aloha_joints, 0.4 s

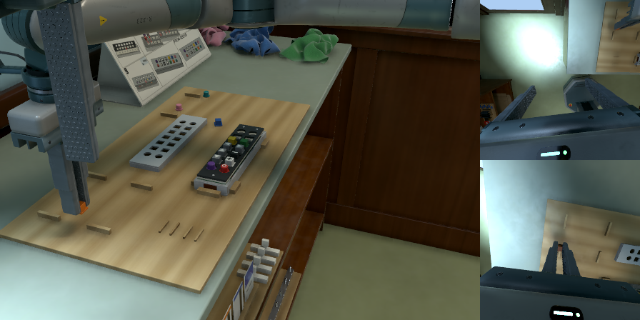R joints 86 13 -85 73 -95 92 -113, 698 -27 58, 1 0 -100, -13 -99 0, 12. L joints 112 48 -87 108 -70 103 -117, 540 262 283, 0 0 -100, 0 -100 0, 128. Torso joints 600. Base. Camera 358 489 459, 16 -85 -50, -98 -19 1
[1.961, 0.833, -1.523, 1.878, -1.214, 1.805, -2.047, 1.00, 1.502, 0.225, -1.490, 1.276, -1.665, 1.607, -1.967, 0.09, 0.600, 0.000, 0.000, 0.000]

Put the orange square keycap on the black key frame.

[1.961, 0.833, -1.523, 1.878, -1.214, 1.805, -2.048, 1.00, 1.505, 0.492, -1.454, 1.646, -1.628, 1.659, -1.366, 0.05, 0.600, 0.000, 0.000, 0.000]
